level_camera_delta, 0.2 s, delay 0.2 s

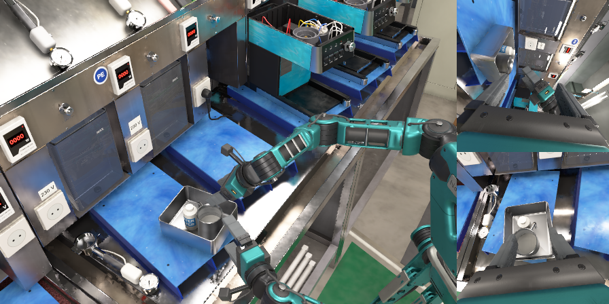R -62 879 835, -63 73 29, 41 0 91, 65. L -25 854 664, -48 3 88, -1 -100 3, 94. Camera 1893, -2 66 75, 100 4 0

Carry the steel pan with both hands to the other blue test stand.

R509464552499506497462 L500500500500500500500
